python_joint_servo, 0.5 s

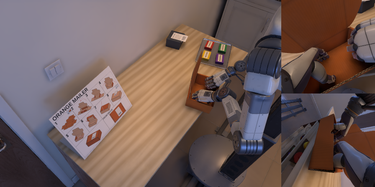R joints -27 27 -28 106 -127 22 83, 294 -86 33, 58 7 -81, 6 99 13, 0, tips 14 49 123, 22 56 126, 4 54 126, -13 51 122, -28 53 110. L joints -20 18 -51 105 137 55 -93, 273 32 24, 10 -22 -97, -97 -22 -5, 67, tips 15 -6 124, 21 -88 125, 4 -89 126, -13 -89 121, -22 -80 110. Torso joints 939. Base. Camera 54 896 1103, 40 -48 -78, -77 -64 0
right.servo_j([-0.474, 0.463, -0.488, 1.848, -2.212, 0.381, 1.448])
right.gripper.move(0.000)
right.move_thumb(0.014, 0.049, 0.123)
right.move_index(0.022, 0.056, 0.126)
right.move_middle(0.004, 0.054, 0.126)
right.move_ring(-0.013, 0.051, 0.122)
right.move_little(-0.028, 0.053, 0.110)
left.servo_j([-0.351, 0.319, -0.889, 1.831, 2.383, 0.965, -1.621])
left.gripper.move(0.067)
left.move_thumb(0.015, -0.006, 0.124)
left.move_index(0.021, -0.088, 0.125)
left.move_middle(0.004, -0.089, 0.126)
left.move_ring(-0.013, -0.089, 0.121)
left.move_little(-0.022, -0.080, 0.110)
torso.move(0.939)
base.move(0.000, 0.000, 0.000)

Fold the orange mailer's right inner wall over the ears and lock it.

right.servo_j([-0.068, 0.755, -1.167, 1.675, -1.845, -0.247, 1.352])
right.move_thumb(0.016, 0.051, 0.121)
right.move_index(0.021, 0.049, 0.125)
right.move_middle(0.004, 0.051, 0.125)
left.servo_j([-0.351, 0.341, -0.874, 1.837, 2.412, 0.938, -1.601])
left.gripper.move(0.068)
left.move_little(-0.026, -0.081, 0.110)
torso.move(0.937)
